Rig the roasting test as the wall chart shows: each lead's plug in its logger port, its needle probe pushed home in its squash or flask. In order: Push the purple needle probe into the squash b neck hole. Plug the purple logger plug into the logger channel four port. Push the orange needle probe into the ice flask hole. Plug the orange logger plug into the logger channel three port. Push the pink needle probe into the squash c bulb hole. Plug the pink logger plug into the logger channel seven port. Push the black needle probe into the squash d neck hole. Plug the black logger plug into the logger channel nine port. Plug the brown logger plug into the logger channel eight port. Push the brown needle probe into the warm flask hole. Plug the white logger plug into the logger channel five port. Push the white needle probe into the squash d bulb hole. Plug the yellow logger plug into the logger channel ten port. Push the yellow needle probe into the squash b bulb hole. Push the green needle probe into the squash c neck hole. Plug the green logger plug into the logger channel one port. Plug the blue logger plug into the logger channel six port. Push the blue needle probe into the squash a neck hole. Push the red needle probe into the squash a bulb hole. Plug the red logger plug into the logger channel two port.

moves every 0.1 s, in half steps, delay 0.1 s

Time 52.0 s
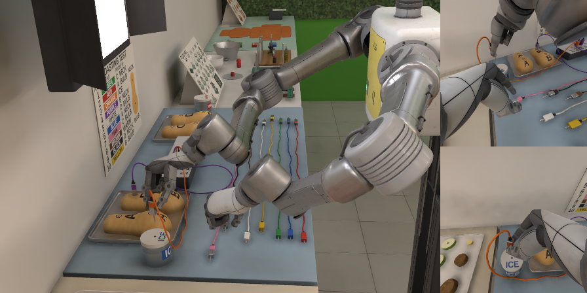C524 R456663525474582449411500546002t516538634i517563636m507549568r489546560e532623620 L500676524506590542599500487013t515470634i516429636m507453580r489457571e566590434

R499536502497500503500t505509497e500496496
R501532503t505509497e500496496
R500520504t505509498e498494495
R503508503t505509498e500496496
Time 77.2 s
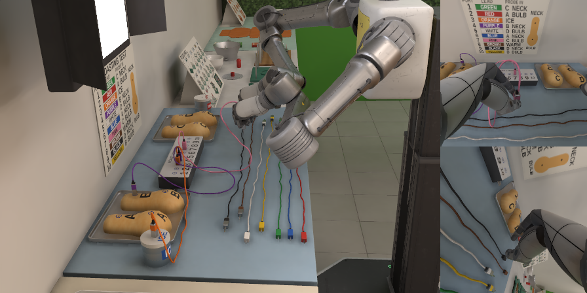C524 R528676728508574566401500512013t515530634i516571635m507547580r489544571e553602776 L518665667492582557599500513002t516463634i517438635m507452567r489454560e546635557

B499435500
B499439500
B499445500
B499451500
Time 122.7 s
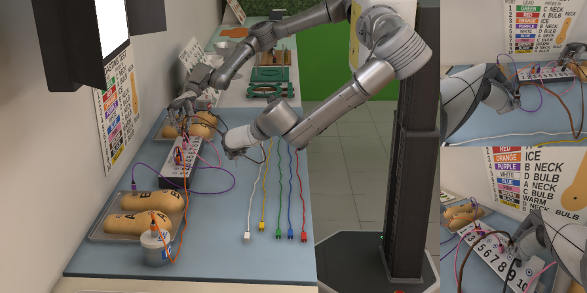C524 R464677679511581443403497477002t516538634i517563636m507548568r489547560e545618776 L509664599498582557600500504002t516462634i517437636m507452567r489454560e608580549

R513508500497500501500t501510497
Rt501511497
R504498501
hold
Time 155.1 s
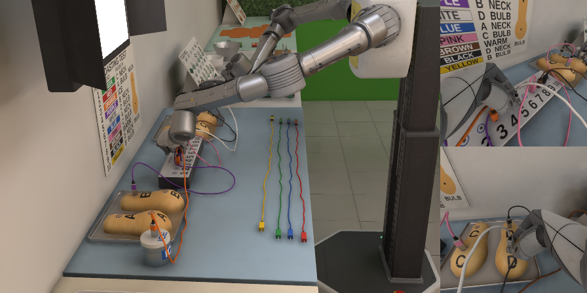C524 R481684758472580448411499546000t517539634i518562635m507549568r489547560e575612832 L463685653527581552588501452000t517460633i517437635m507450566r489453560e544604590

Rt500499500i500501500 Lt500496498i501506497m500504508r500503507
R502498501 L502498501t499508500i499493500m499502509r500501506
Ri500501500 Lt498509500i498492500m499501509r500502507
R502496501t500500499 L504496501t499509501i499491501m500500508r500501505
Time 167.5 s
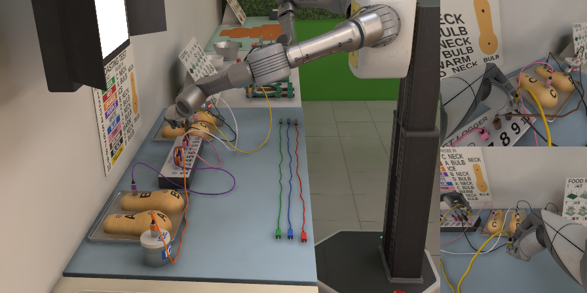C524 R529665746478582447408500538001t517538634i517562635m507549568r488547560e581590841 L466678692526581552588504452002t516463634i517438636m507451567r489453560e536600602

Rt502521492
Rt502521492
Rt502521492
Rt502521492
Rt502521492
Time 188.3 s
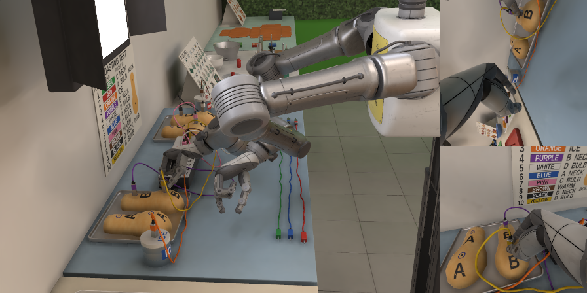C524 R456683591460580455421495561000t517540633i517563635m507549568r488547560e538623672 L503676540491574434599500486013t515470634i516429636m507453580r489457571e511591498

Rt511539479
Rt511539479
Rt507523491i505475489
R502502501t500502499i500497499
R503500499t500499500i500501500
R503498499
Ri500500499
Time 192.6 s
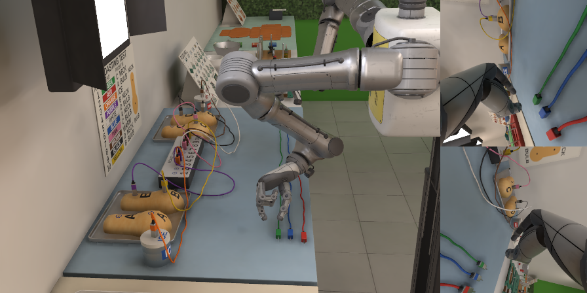C524 R549672730509568572401496516012t515530635i516571635m507547580r489543571e612574732 L531687547490560421599500487013t515470634i516429636m507453580r489457571e512592548

R535538556515496495500 L515506501496498499500
R531544550510498495500 L513504500
R528552545508498496500 L511504500
R524550539505498498500 L508502501499500502500
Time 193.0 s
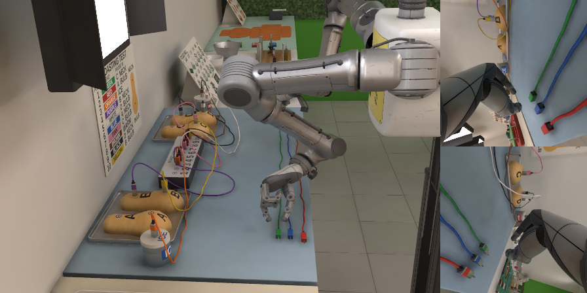C524 R556681743510561579401499513012t515530635i516571635m507547580r489543571e614577733 L534689547491558419599500488013t515470634i516429636m507453580r489457571e513595550

R517540530504498500500 L506500500
R512524519503500499500 L504500500
R507510505
hold
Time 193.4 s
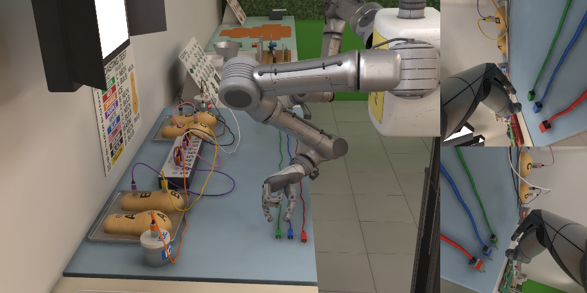C524 R559689749510559580401500512012t515530635i516571635m507547580r489543571e613582733 L534689548490558419599500488013t515470634i516429636m507453580r489457571e514597551

hold
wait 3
R501496496 L501500496
hold
hold
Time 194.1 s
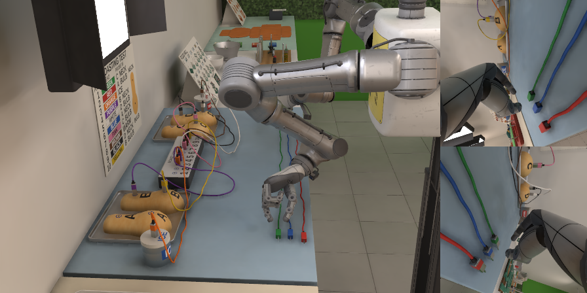C524 R559689748510559580401500513012t515530635i516571635m507547580r489543571e613582733 L534689548490558419599500488013t515470634i516429636m507453580r489457571e514597551

hold
R498512499502500501500 L497512497498500499500
R496526500504500501500 L493526497496498500500
R496532499 L493534497
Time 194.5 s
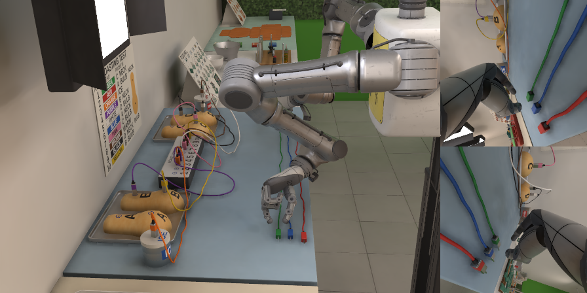C524 R558691748510558581401500513012t515530635i516571635m507547580r489543571e612583733 L534691547490557419599500488013t515470634i516429636m507453580r489457571e514597551

R498532499503500499500 L496534499
R501528498 L501528498
R501520496 L503522497
R497510497 L499512497
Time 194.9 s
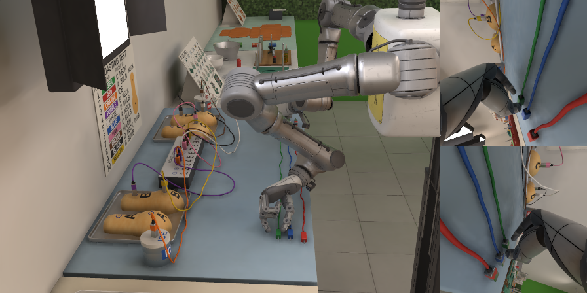C524 R558698749510557582401500513012t515530635i516571635m507547580r489543571e607591733 L533698547491556418599500489013t515470634i516429636m507453580r489457571e515604552

R494502500 L496504499
R496502499e490504498 L499504497
R501502496e490502498 L503506497
R503502497
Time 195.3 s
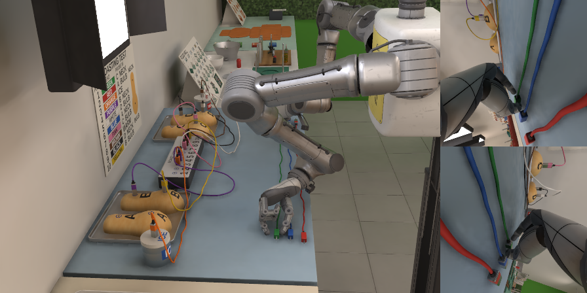C524 R557699749510557582401500513012t515530635i516571635m507547580r489543571e606591732 L532700547491556418599500489013t515470634i516429636m507453580r489457571e515604552

hold
Li500501499
hold
Rt500502500i500498500 Lt500499500i501504499
Rt501506500i500495500 Lt501496500i501505500
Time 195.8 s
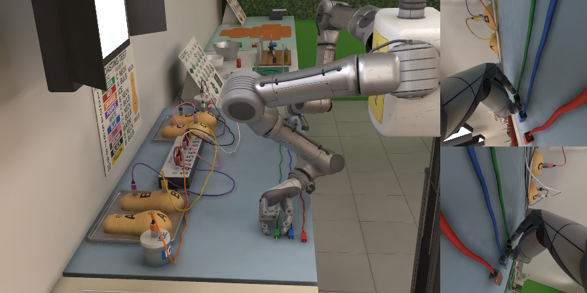C524 R557700749511557582401500513011t515531635i516570635m507547580r489543571e606591732 L532700547491556418599500489013t515470634i516429635m507453580r489457571e515605552

hold
Rt501505500i501495500 Lt501496500i501505500
Rt501505500i501495500 Lt501496500i501506500
Rt501505500i501495500 Lt501496500i501506500
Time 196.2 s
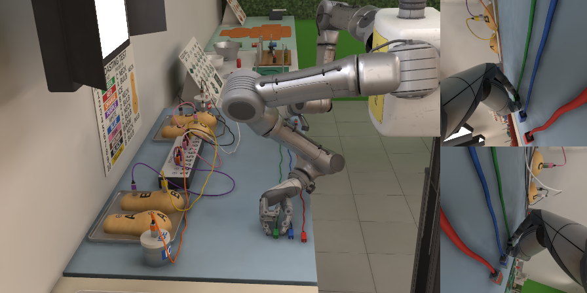C524 R557700749510557582401500513003t516537635i517565636m507547580r489543571e606592732 L532700547491556418599500489007t516466634i516433636m507453580r489457571e515605552

Rt500504499i500495499 Lt501495500i501507500
Rt501512495i502488495m500500498r500500498 Lt501495500i501508499
Rt501513495i502487495m500500496r500500497 Lt501495500i501509499
Rt501511496i502490496r500500497 Lt501494498i502509497
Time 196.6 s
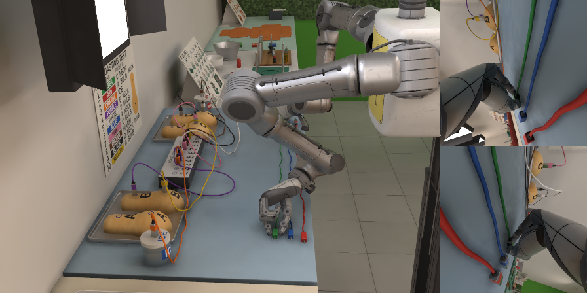C524 R557700749510557582401500513001t517538634i517563635m507547578r489544569e606592732 L532700547490556418599500489003t516463635i517436637m507453580r489457571e515605552

Rt501510497m500500497r500500497 Lt501486495i503517494m500500497r500500497
Rt501510497m500500497r500500497 Lt502477491i504524489
R501494496t500510497m500500497r500500497 L503500499t503477491i505525489m500500496r500500497
R499482491t500510497m500500497r500501497 L504494506t503477491i502526488m500500497r500500497
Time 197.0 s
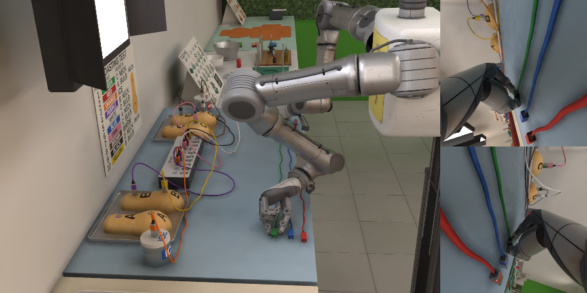C524 R557699748510557582401500513001t517538634i517564635m507548574r489544565e606591732 L532698547490555417599501489000t517461634i523438637m507453577r489456568e515604552

R497468484t501510497m500500497r500501497 L505484515t502478492m500500497r500500497
R494448476497500501500 L502454522503500499500t502480493i504522491m500500497r500500497e496458511
R488434470494502504500t501510497m500500497r500501497 L500440530505500498500t501487496i503516495m500500497r500499497
R466430472486506508500 L482438538514500497500t500489497i499513496m500500497r500499497
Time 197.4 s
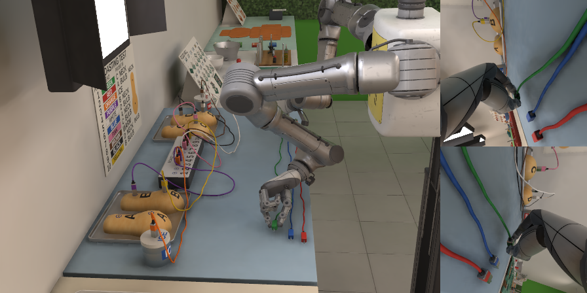C524 R555690744510559580401499513001t517538634i517564635m507548570r489545562e609585733 L532691552491558419599500489000t516462634i524439636m507452573r489456564e514597553

R442432478476510512500t501512496i502488496m500501497r500501498 L461442543525500496500t500486496i495514495m500500497r500499497
R427436483471512515500t501510497i501490497r500501499 L445446546533500497500t500488496i500513495m500500497
R424438487468512516500t501510497 L443450545536500496500t500485495i502516494m500499497r500499498e489408460
R424440487468512518500t501510497 L443450545536500496500t500483494i503518493
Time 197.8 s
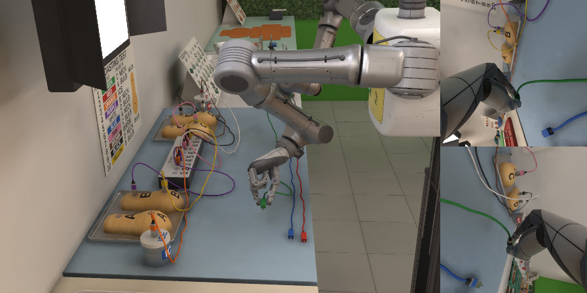C524 R543679741510572569402494521002t517538634i517564635m507549568r489546560e612578733 L524682561492571430599500489002t516463635i518438636m507452569r489455561e511585547

R426440487468512518500t501512496i502488496 L444450547537500497500t500481493i503520492r499498499
R428440488468512518500t501514495i502485495e495470496 L442452547537500497500t500479492i503522491
R426440485468512518500t501516495i503483494 L443452545537500497500t500477491i504524489
R424440487468512518500t501514496i502485495 L441452544537502497500t500476491i505525489
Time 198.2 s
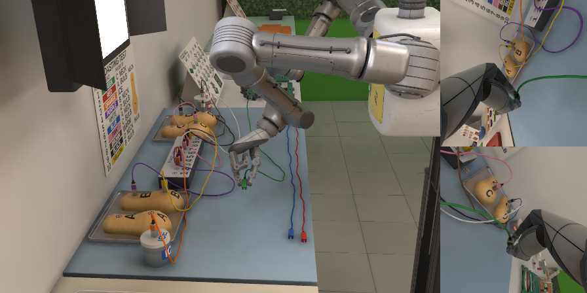C524 R527668738505587549406488532001t517539634i517564635m507549567r489546560e613571732 L512672573495587451599499489002t516463634i517438636m507451568r489453560e510570536

R426442487468512518500t501511497i502488496 L441454544537502497500t499476491
R428444488468512518500t501514495i502486495 L441454544537500497500t499476491e503476435
R425448489468512518500t501512496i502488496 L443454545537500497500t498476491
R423456490468512518500t501509497i502490497 L443456545537500497500t498476491
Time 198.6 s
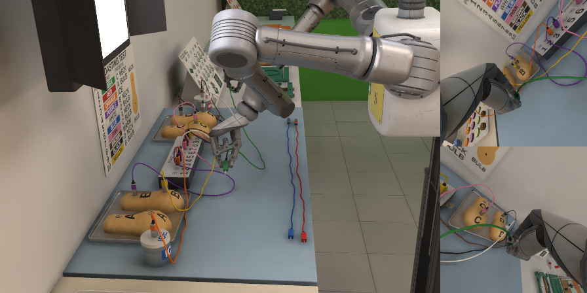C524 R510657735497596526411486543001t517539634i517564635m507549567r489546560e611568731 L499663584498597475599499488002t516463634i517439636m507451568r488453560e510563522

R421462490468512516500t501512496i502488496e453500493 L441460544538500495500t498476491
R418472491470512517500t501514495i502486495e452502493 L438466545538500495500t497476491i505525489
R415480492470512519500t501516494i502483493 L436472546539500498500t497476491
R414490496470514519500t501518493i503481492 L438480547539500498500t496476491e497534467
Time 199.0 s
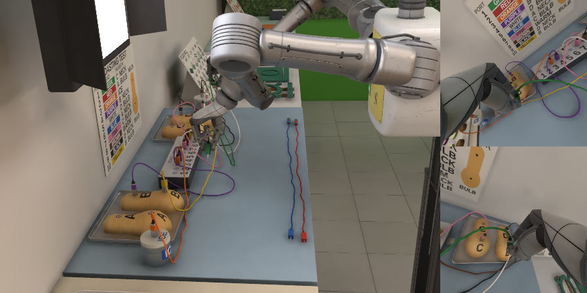C524 R492651732487599504417487554001t517539634i517564635m507549567r489546560e603567730 L487655595501600501599499487002t516463634i517439636m507451568r488453560e511563512

R412494497468514518500t502521492i504479491 L438486547539500498500t496476491e496542477
R412498497468512518500t502522492 L435494548537500497500t495476491e494552487
R412500497470512519500t502522492 L434500550537500497500t495476491e493566491
R412502497470514519500t502522492 L434504552539500498500t495476491e493570502
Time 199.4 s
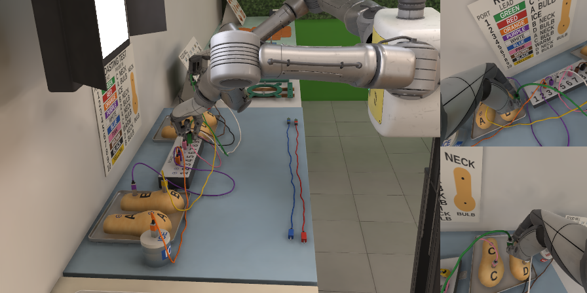C524 R472650731475595482424492564001t517539634i518563635m507549567r489546560e591572728 L473652608504596527599499487002t516463634i517439636m507451568r488453560e510570507

R412506495470514517500t502522492i503479491 L435510548539500498500t494476491e494578504
R425526495473512515500t502521492 L443526545536500496500t494476490
R439546497477510515500t502522492 L452544538531498497500t493476490
R465570497486508510500t502522492 L470566523522498499500t493476490
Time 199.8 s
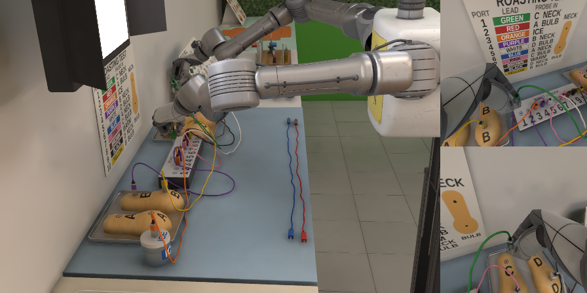C524 R452654730461584463431499572001t517539634i517563635m507549567r489546560e575583722 L459657621508585552599499486002t516463634i517439636m507451568r488453560e509589509

R487580500493504506500t502522492 L488576508513498500500t493476491
R500568500t502522492 L500566500t493476491e508570512
R504548500499502502500t502522492 L503548497t493476491
R503524497t501518493i503482493 L503524497t494479493i504522491
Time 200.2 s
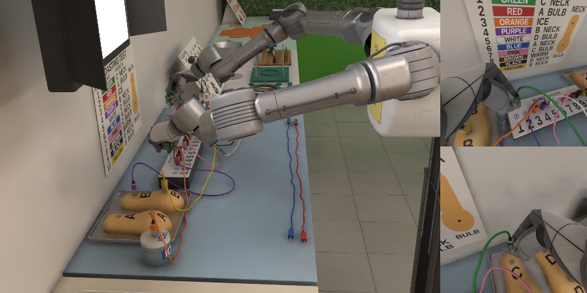C524 R450668730458582461432500573001t517539634i517563635m507549567r489546560e572595720 L457669622508582556599500486002t516463634i517439636m507451568r488453560e510602510

Rt501512496i502489496 Lt496486496i503515495
Rt500509497i501491497 L503500499502500501500t497487496i502512496
Rt501510497 Lt497487496
Rt501509497 Lt497486496
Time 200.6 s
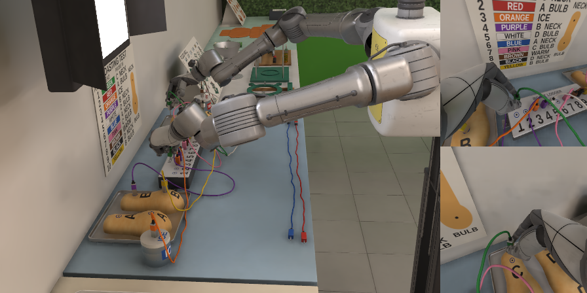C524 R450669730458582461432500574002t517538634i517564635m507549567r489546560e572596720 L457671622507582557599500487003t516464634i518439636m507451568r488453560e511604510

Rt501510497 Lt497486496
Rt501510497 Lt497486496
R506498496t501510497 Lt497486496
R507498494t501510497 Lt497486496
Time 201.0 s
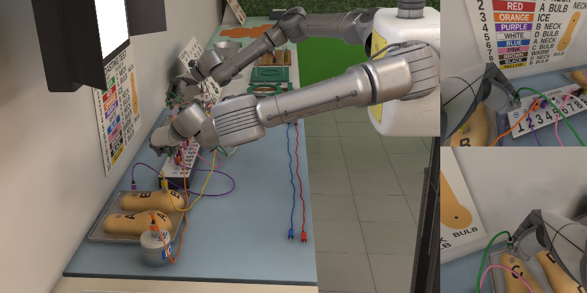C524 R450669730458582461432500574002t517538634i517564635m507549567r489546560e572596720 L457671622507582557599500487003t516464635i518439636m507451568r488453560e511605510

Rt501510497 Lt497486496
Rt501510497 Lt497486496
Rt501510497 Lt497487496
Rt501510497 Lt497487496
R504502495t501510497 L501504496t497486496
R504512495497500501500t501510497 L503516497501500498500t497486496
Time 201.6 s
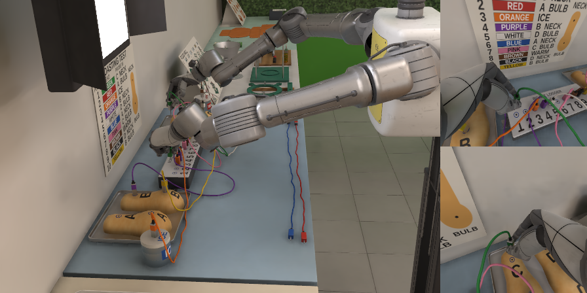C524 R450670730458582461432500574002t517538634i517564635m507549567r489546560e572596720 L457671622507582557599500487003t516464635i518439636m507451568r488453560e511605510

R504524495496500500500t500510497 L503530497t497486496
R505534498496500500500t500510497 L503540497501500496500t497487496
R505536498t500510497 L508538496t497487496
R504528495498500499500t500510497 L515526495t497486496
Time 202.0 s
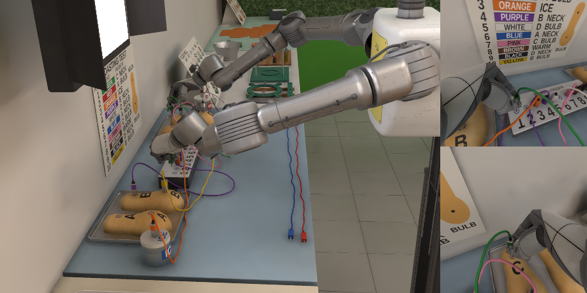C524 R451676730458581459432502574002t517538634i517564635m507549567r489546560e571600719 L457678622509581557599498487003t516464635i518439636m507451568r488453560e512609511

R504514495t500510497 L515512495t497486496
Rt500510497 Lt497487496
Rt500510497 L503498497t497487496
Rt500510497i502490497 Lt497486496
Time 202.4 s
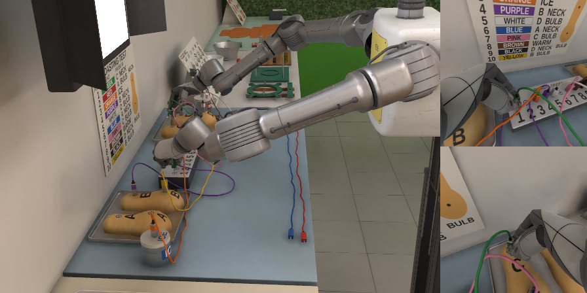C524 R451679730458581458432503574002t517538634i517564635m507549567r489546560e571603718 L459681622509581557599498487003t516464635i518439636m507451568r488453560e513613510

R503498497t500510497 Lt497486496
R503500497t500510497 L501498498501500498500t497486496
R503502497t500509498 L503500499499500497500t497487496
R503506497499502497500t500509497 L503502499497500497500t497487496e494486515
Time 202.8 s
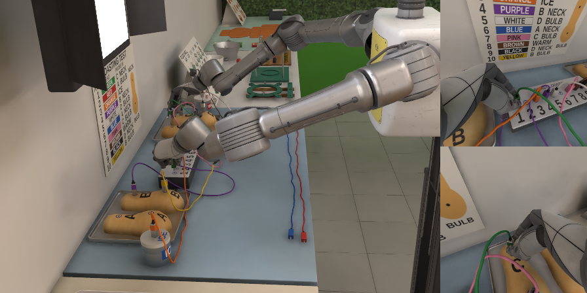C524 R450679730458581458432503574002t517538634i518564635m507549567r489546560e570603718 L459681622510581557599497487002t516464635i518439636m507451568r488453560e513613511

R503510497t500510497 L503506499497500497500t497486496e494486517
R503514497500500500500t500510497 L501508498t497486496
R505516498t500510497 L503508499t497486496
R505512498t500510497 L503506499t497487496
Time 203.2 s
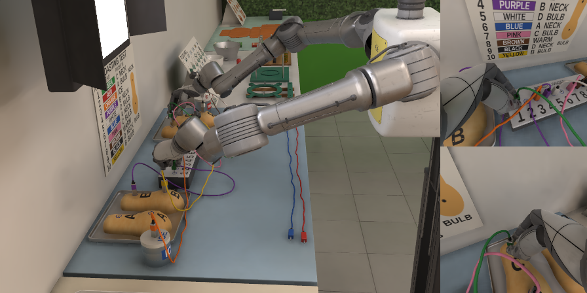C524 R450682730458581458433504574002t517538634i518564635m507549567r489546560e569604717 L459682622511582556599495487002t516464635i518439636m507451568r488453560e512611512

Rt500511497i501489496 L503502499t497487496
Rt501513496i502487495 Lt497487496
Rt500510497i501490497 Lt497486496
Rt500510497 Lt497486496
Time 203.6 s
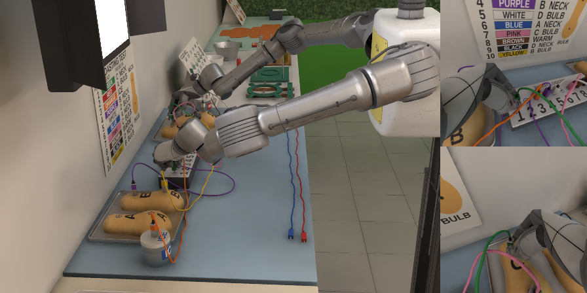C524 R451684730458581458433504574002t516538634i517563635m507549567r489546560e569606717 L459683622511582556599495487002t516464635i518439636m507451568r488453560e512612513

Rt500510497 Lt497484495i502515495
R504498495t501510497 Lt497482493i503517493
Rt501515495i503485494m500500501r500500501 Lt497479492i503520492
Rt502519493i504481492 Lt497478491i503522490
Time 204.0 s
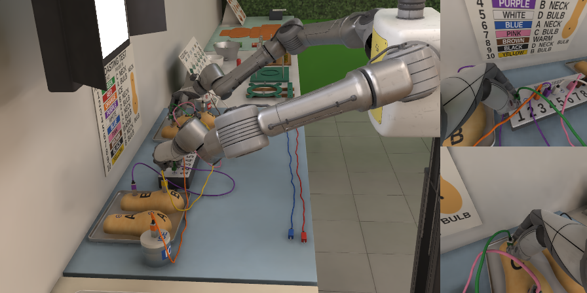C524 R451684730458581458433504574002t517538634i517564635m507549567r489546560e569606717 L459683622511582556599495487002t516463634i519439636m507451568r488453560e512612513

R503500497t501520493i503480492 L503502497t497477492
R503504497t501520493 L503506497t496477492
R504508495t502520493r500500499 L501510498t496475490i499522490
R502512494t502522491i504479491m500500499 L500514500t497471488i499525488
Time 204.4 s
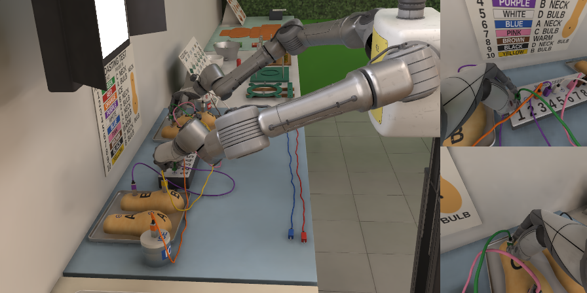C524 R451684730458581458433504574001t517539634i517563635m507549568r489546561e569606716 L459684622511582556599495487001t516463634i523440636m507451568r488453560e512612512

R501516496t503526489i505475489 L500516500t498467485i498528486
R503520497t503530487i506471486 L500518500t499464483i498532483
R505522498t504533484i507467483 L501516498t500462480i504538478
R503518497t505537481i508464480 Lt500460478i505542473
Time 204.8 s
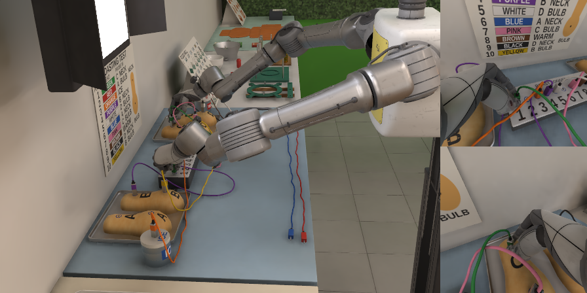C524 R451687730458580458433503574000t517539634i517563635m507549567r489546560e568609715 L459686622511582556599496487000t517460633i519440636m507451568r488453560e513615514

R504514495t505541478i508461477 Lt500460478i506542473
Rt505541478 Lt500460478
R503510497t505540478i508460476 L503502497t500460478
R503506497t505540478i508460476 L503498497t499460478
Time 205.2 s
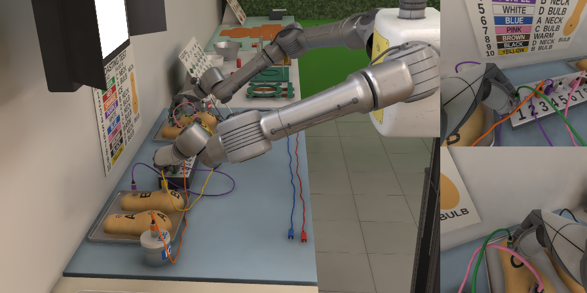C524 R451687730458580458433503574000t517540634i518563635m507549567r489546560e568609715 L459687622511582556599496487000t517460633i519440636m507451568r488453560e513615514

R503502497t505540478 L503496499t499460478
Rt505540478 Lt499460478
Rt505540478 Lt499459478
Rt505540478 Lt499459478
Rt505540478 Lt498459478
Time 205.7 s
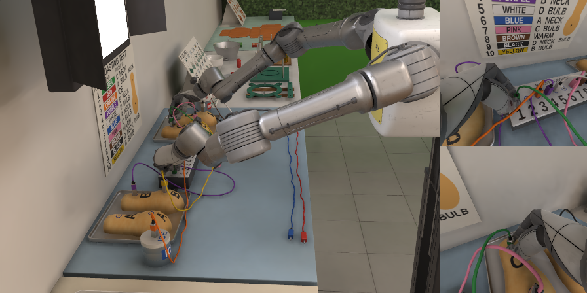C524 R451687730458581458433504574000t517540634i518563635m507549567r489546560e568609715 L459686622511582556599496487000t517461634i519439636m507451568r488453560e513615513

Rt502522492i504478491 L503496497t498478491i503524489
R504502495t500499500i500499500 Lt500499500i500501500
R504500495i498501500 L503494497t500500499i501500500
R502496494t500499500 Lt500499499i501499500
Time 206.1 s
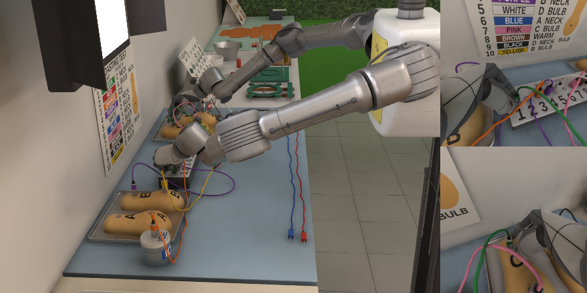C524 R451687730458581458433504574002t517539634i521564636m507549567r489546560e569609715 L459686622511582556599496487003t516463634i518438636m507451568r488453560e513615513

R504496495i499500499 L501494496t500499499
R504494495t500499499i499500499 Li500500499
R507486498t499496499i498504499m500500501r500500501 L502486494t500502499i500496499m500500501
R511472504t499492500i498506500m500499506r500498505 L502474490t499506500i498492499m500501506r500502505
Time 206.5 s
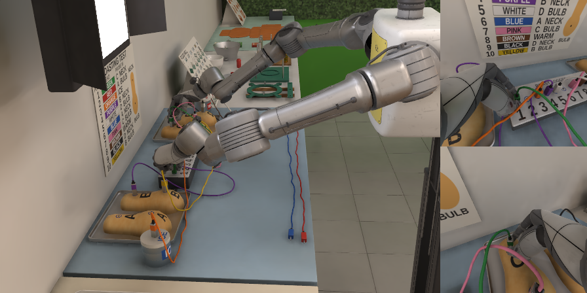C524 R450687730459581458433504574004t516537633i518566635m507549567r489546560e569609716 L459686622511582556599495487005t516465634i519436636m507451568r488453560e513614513

R519452511t499494501i498506500m500500505r500499506e503454514 L499456480t499507500i498492499m500502508r500501505e492462488
R526432516i499502501m500497506r500499506 L498438471t499504501i498496500m500501508r501501506e489444477
R539426521505498498500i500499500m500497505r500499506 L504430461496500500500t500500501i499500500m500500505r501501505e487424472
R560436522514494492500m499498504 L519436449487502501500r500501505e491418467
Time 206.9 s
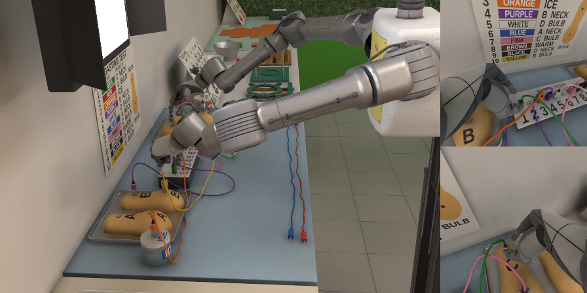C524 R454676733458581459433503574013t515530634i516572636m507546574r489545567e572600719 L458675618511582556599496487014t515471634i517428635m507453577r489455566e511607508

R574452524524490488500m499500503r500499503 L536450439478502502500t500499500m499500502r500502504e495412466
R583466523529486485500 L549464433469502503500m499500502r500501502e496414477
R589480520532486484500m500501502 L558478430464502506500e500420483
R589484520532486482500 L559484428462502505500
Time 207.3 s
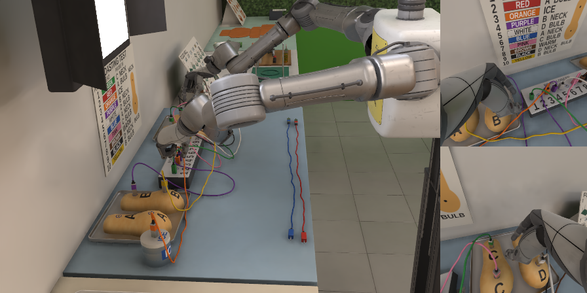C524 R469668739468590471428496569012t515530634i516571635m507545578r489543571e583587726 L465666604508591541599497487012t515470634i517429635m506453579r489457571e510590500

R589482520532486482500 L559482428460502504500
R589486520532486482500m500501501 L559488428460502504500
R589482520532486482500m500501501 L561486429460502504500e505434504
R587482520532484482500m500501501 L561486429460502504500e505438510
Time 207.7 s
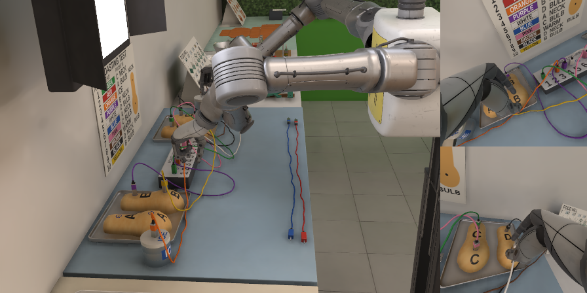C524 R488664745481598492421490560012t515530634i516571635m507546579r489543571e596578730 L477663589504599516599498487012t515470634i517429635m506453580r489457571e511576497

R587484520532484482500m500501501 L562488431460502504500e504446512
R589488520532486482500 L562492436460502504500e502458524
R588492516532486482500 L567498440460502504500e499464536
R588496511532486482500 L572502446460502504500e496472545
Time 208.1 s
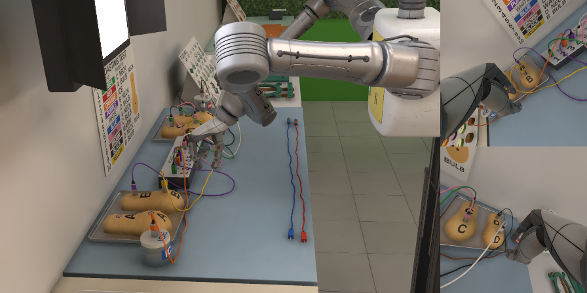C524 R509661751494598517413487548013t515530634i516571635m507547580r489543571e611569731 L491661572499599486599499486012t515470634i517429635m506453580r489457571e513563499

R588502505534486483500 L576510451462502505500e493484559
R588508499534488483500 L580514457462502505500e490496573
R588514494532488484500 L582520462460502504500
R588520488532486484500 L585524466460500504500
